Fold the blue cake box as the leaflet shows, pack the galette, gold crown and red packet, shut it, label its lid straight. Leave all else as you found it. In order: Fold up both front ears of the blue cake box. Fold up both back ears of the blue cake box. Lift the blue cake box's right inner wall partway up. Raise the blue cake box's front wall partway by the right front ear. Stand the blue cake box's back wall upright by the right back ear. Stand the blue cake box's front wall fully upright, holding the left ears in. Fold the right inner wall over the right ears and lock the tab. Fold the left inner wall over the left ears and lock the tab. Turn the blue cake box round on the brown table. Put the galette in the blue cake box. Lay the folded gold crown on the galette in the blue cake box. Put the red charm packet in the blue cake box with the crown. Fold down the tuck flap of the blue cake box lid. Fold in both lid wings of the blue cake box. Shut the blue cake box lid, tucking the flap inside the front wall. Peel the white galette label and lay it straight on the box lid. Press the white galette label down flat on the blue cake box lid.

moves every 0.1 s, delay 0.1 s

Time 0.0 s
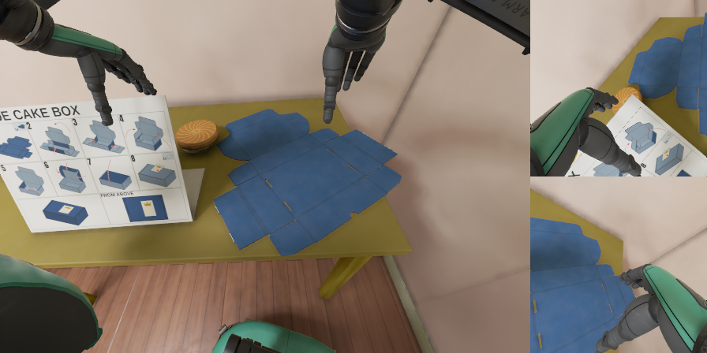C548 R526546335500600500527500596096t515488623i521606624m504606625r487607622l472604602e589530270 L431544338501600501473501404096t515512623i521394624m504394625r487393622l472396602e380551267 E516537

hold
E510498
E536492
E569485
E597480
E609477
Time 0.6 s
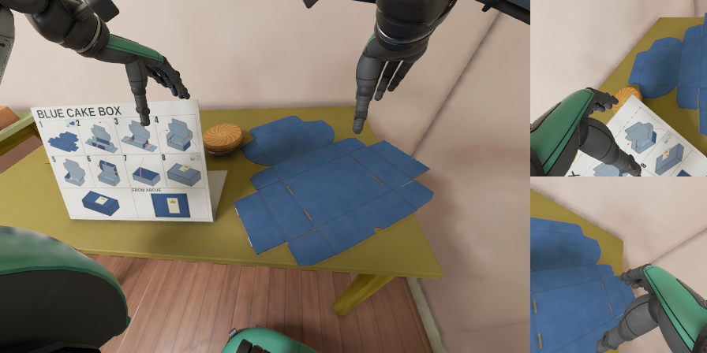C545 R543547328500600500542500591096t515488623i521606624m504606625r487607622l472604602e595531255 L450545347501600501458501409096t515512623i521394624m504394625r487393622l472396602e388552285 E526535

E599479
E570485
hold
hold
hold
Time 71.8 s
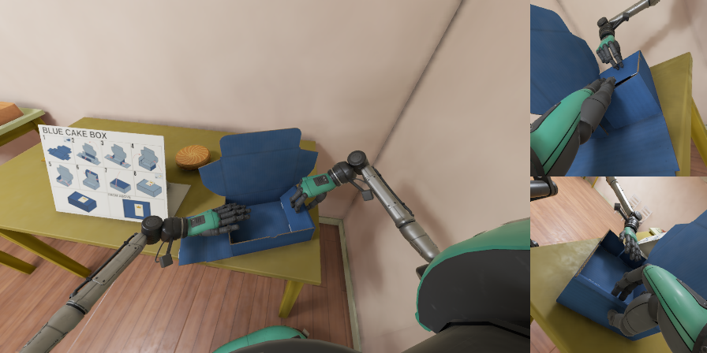C545 R533634345476597496405476481022t515531623i524567625m506568624r490540563l478539558e586594276 L472647328552585511424551460028t549394574i527356597m504347602r482355597l460376584e413596239 E482542

Rl500501499 Ll499505506
Rt500504499i499496499m500499500r500500499 Lt502502502
Rt501506499i499495499m500497500 Lt501502502
Rt501507499i499494499r500501499l501500499 Ll499505506
Rt501508498i500493499m500496499r500501499 Lt500501502l499505505
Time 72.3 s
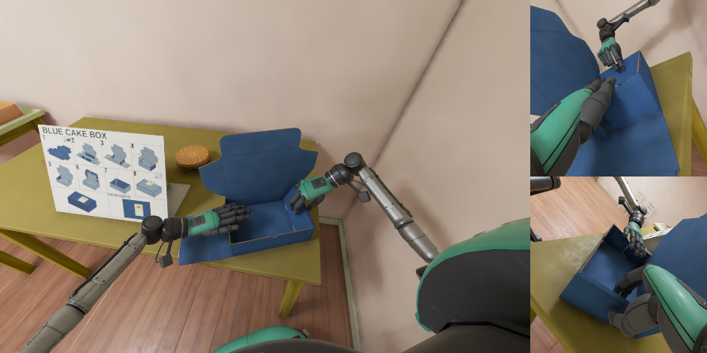C545 R532636345480598497404479481020t515532623i523566625m506567624r490540563l478540557e586595276 L472647329552585511424552460028t549394574i527356597m504347602r482355597l460376584e413596239 E482542

R501504501t501509498i500493499m500496499 L500515496
R501504499t501510497i499492498m500495499r500500499l500500499 Lt500501502l499507507
Rt501512497 Ll499507508
R501503500499500501500t502513496i499492498m500495499r500500499 Lt500501501l499507508
R502503500498500504500t503514496 Ll499506506
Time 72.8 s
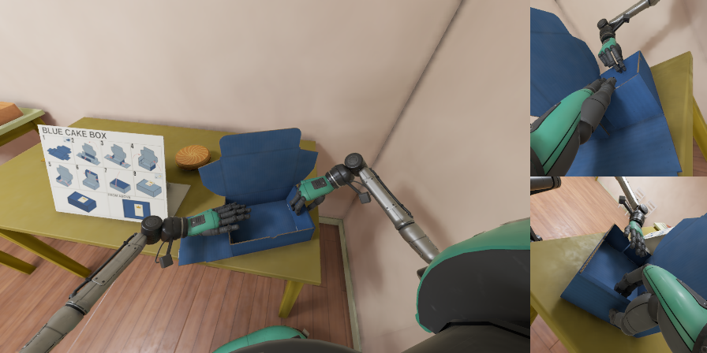C545 R533636345480598497404480481015t514534623i523563625m506564624r490541561l479540555e586595275 L472646329551585512424552461028t549395575i527356597m504347602r482355597l460376584e413596238 E482542

R502503500498500507500t503514495i499492498m500495498r500501499l500500499 Lt501500500l499507506
R502503501498500510500t503515496i499491498m499494498 Lt501500500l499506506
R502503501497500512500t503515495i499491497 Ll499507507
R502502502496500514500t503515495i499491497m499493498r500500499l500501499 Ll499506505
R501502502497500514500t503515494i499490496m500493497 Ll499507506
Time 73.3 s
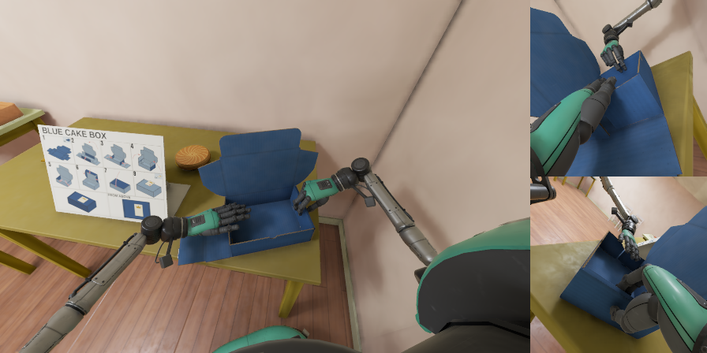C545 R534637344464593494408464482008t515538622i523561625m506562624r490542560l478540554e585595275 L472646329551585513424552461028t550395575i527356597m504347602r482355597l460377585e412596238 E482542

R500502501498500511500t503516494i499489496m500492496 Ll499506505
R499502501t503516494i498488496m500491496r499500499 Lt501500500l499506505
Rt503516494 Ll498504503
Rt503518493l501500499 Ll498504502
Lt502501500l498503501
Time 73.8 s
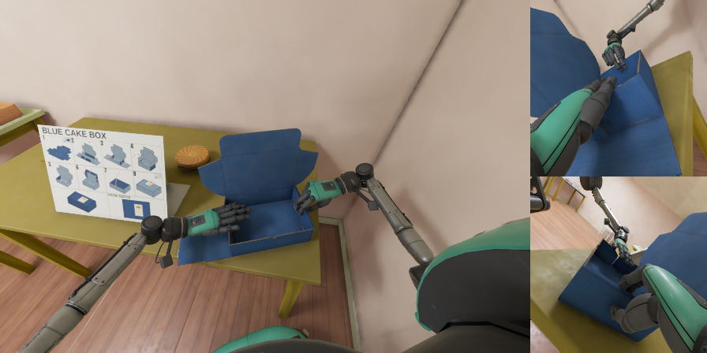C545 R534637344454588492413453483005t515539622i523559625m506560624r490542559l478541554e583596275 L472646329551585513424552461028t551394574i527356597m504347602r482355597l460377585e412596238 E482542

R498502501500500497500t504520491i498488495m499491495r500501499 Lt503502500l499502501
R498504499501500492500 Lt504503502l500503501
R497506498502501488500t504521491i498487495m500490495r500501499 L499508498497500501500t503502503l500503502
R496509499502500486500 L499501498499501501500t502502503l499503502
R496511499502500485500t504522490i498486494m500489495r500500499l500501499 L499495499501501501500t501502504l499502502
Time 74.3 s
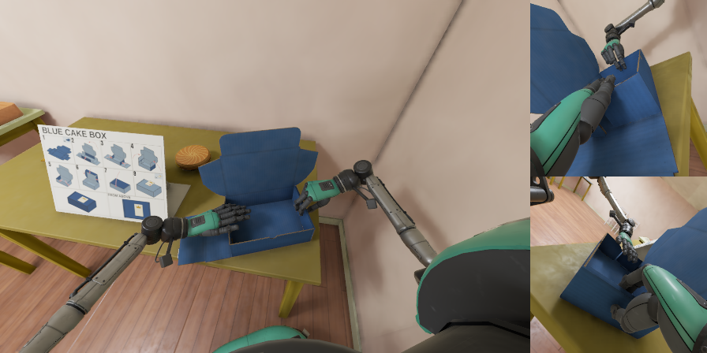C545 R534637344465593495408465483004t515541621i523559625m506560623r490542558l479541553e585596274 L472647328551585510424550459027t551393572i527356597m504347602r482355597l460379585e413595238 E482542

R496513499502500485500 L499489501502501501500t503504503l500501502
R496514498501500486500t504524488i498485494m499488495r500500499 L495482501503501501500t503503502l501500502
R496515498501500488500t504525487m499488494r500501499l500500499 L488476501505500501500t503501500e482492493
R497516498500500491500 L479474500504500504500t501499499e477488491
R497517498500500493500 L471475499503501507500t501499499l501499500e475485492
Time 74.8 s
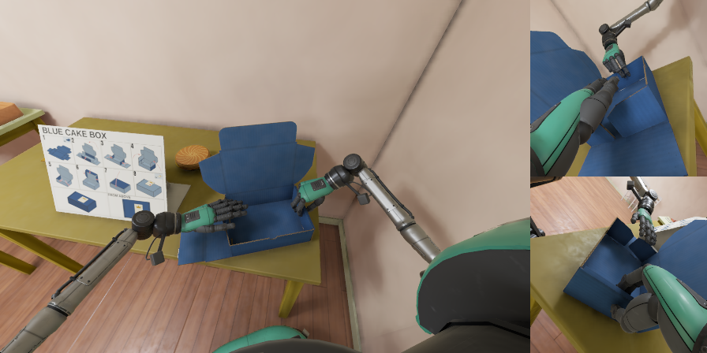C545 R534637345487599500403487482003t515541621i524558624m507559623r490543556l478542551e587594274 L468638328549586514422551463030t554397576i527356597m504347602r482355597l460380587e408593236 E482542

R497517498499500493500 L461480499499502513500l500498499
R497517498499500494500 L452488498495502519500t501500499l500498498
R498517499499499495500 L447492498493502522500
L447494497492503523500l500499499
L460495499494502517500
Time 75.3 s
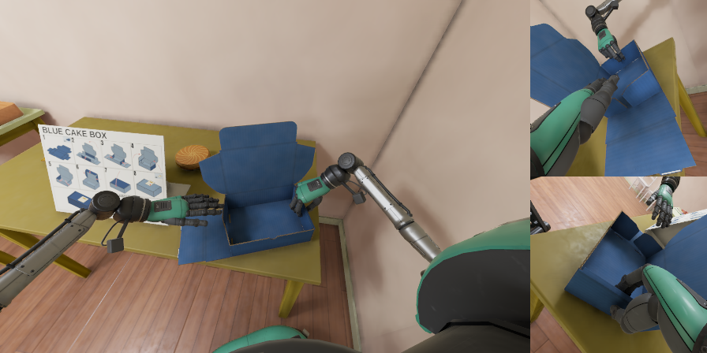C545 R534638345495600502402495481003t515539621i524557624m507558621r490543556l478542551e588594275 L445630325522597509410523464029t555396574i527356597m504347602r482355597l460378585e395582235 E482542

L481498501497501508500
hold
hold
hold
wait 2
L500502504
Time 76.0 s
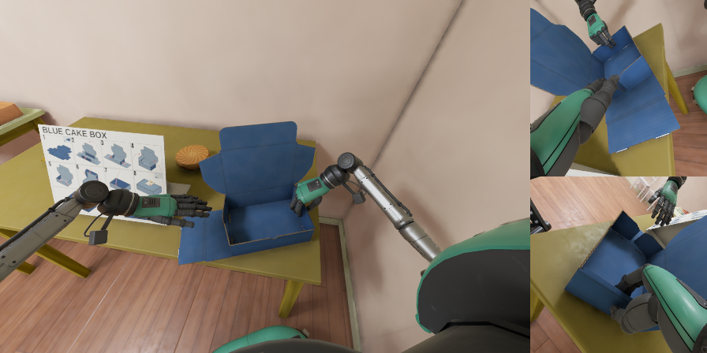C545 R533638345495600502402495481003t515539621i524557624m507558621r490543556l478542551e588594275 L437629325510599505407511465029t556396574i527356597m504347602r482355597l460377585e391577236 E482542

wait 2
L500501502
hold
Rt504525488i497488495m499492497
R499517499t503521491i498490496m499494498
R499518499t502517493i498492497m499495499
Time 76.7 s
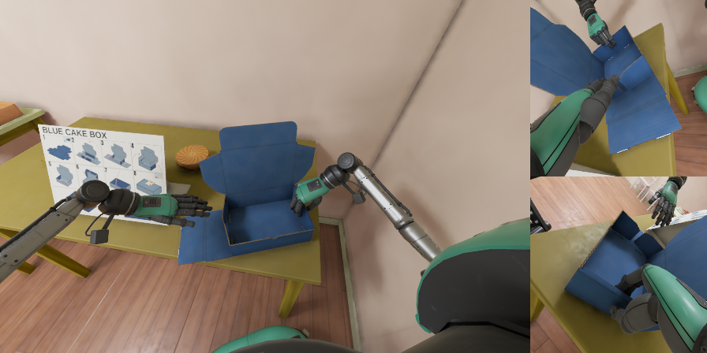C545 R533638345495600502402495481003t515539621i523557624m506558621r490543556l478542551e588594275 L437630325510599505407511465029t556396574i527356597m504347602r482355597l460377585e392578237 E482542

R499518499t502515495i499493498m499496500
R500519499497501498500t502514495i499494498m500497500
Rt502513495i499495498r500500501
R500518499497500497500t502513495m500499499
R500519499497500497500t501513496i499496499m500499500
